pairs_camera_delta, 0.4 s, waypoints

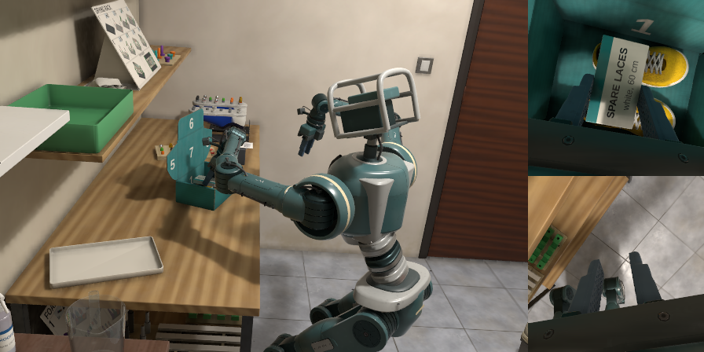R 156 -94 1976, -26 82 51, 62 -26 74, 30. L -204 13 1916, -50 73 47, 34 -34 88, 49. Base. Camera 1630, 7 -92 -38

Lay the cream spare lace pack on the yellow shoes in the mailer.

L: position x=-1 y=+12 z=+4 rotation rx=+0.1 ry=+0.0 rz=+0.0 grip=+13 | base forward=+0 left=+0 turn_left=+0.0
